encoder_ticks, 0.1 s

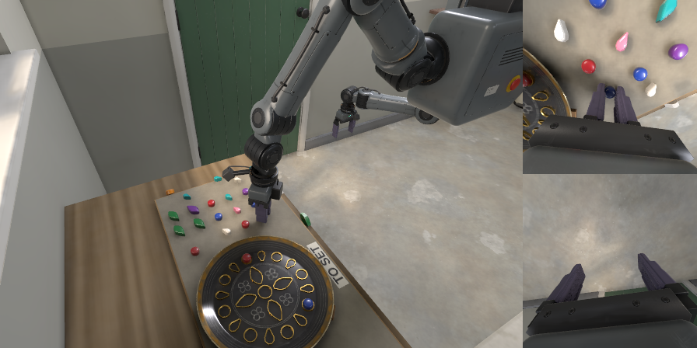R joints 21 -7 -18 66 1 -88 18, 528 -81 577, 0 0 -100, 0 100 0, 94. L joints 15 135 -95 115 -12 19 -53, 19 659 811, 0 0 -100, 70 -71 0, 20. Torso joints 292. Base. Camera -474 922 1410, 68 -36 -64, -47 -88 -1
2286,1969,1849,2794,2059,1051,2251,94,2224,3587,962,3356,1911,2262,1440,20,292,0,0,2048

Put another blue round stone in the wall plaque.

2286,1969,1849,2794,2059,1051,2251,94,2224,3591,963,3357,1910,2265,1440,17,292,0,0,2048
